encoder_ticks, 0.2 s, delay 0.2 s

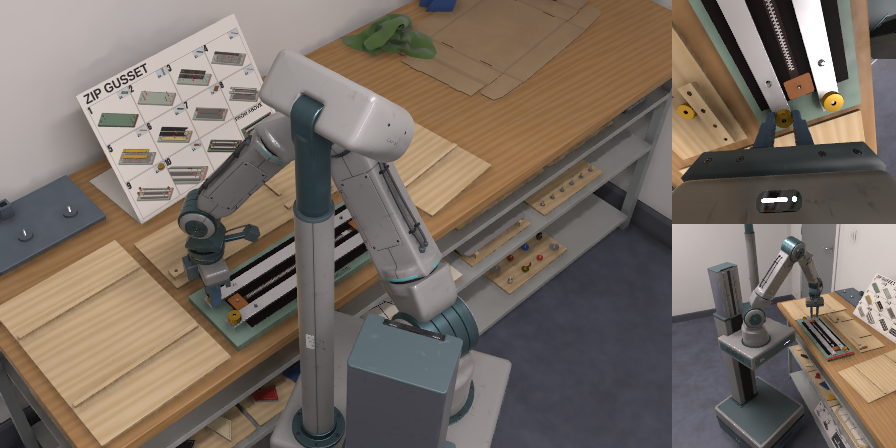R joints -58 32 27 116 -24 37 -32, 137 448 45, 1 1 -100, -72 -70 -1, 23. Torso joints 472. Base. Camera -816 -140 1379, 65 23 -72, 34 -94 0
1383,2416,2356,3364,1769,2468,1680,23,472,0,0,2048

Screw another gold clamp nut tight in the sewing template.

1252,2386,2194,3368,1913,2442,2152,17,472,0,0,2048
